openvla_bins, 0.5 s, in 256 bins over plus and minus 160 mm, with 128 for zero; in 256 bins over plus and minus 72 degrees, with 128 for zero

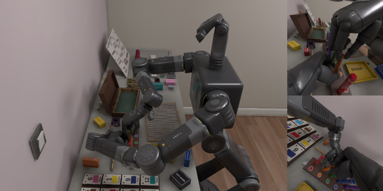R -63 188 1214, -1 83 56, -100 4 -8, 1, tips 16 35 123, 16 57 125, 6 45 76, -10 40 68, -21 40 61. L -67 250 1258, 73 57 37, -1 56 -83, 4, tips 15 -33 124, 16 -59 125, 7 -44 66, -10 -41 59, -22 -41 54. Base. Camera 980, 2 -83 -56

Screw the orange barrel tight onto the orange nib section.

128 128 128 128 128 128 31 127 121 129 127 134 129 128 128 128 128 128 128 128 128 128 128 128 128 128 128 128 0 128 128 128 128 128 128 128 128 128 128 128 128 128 128 128 128 128 128
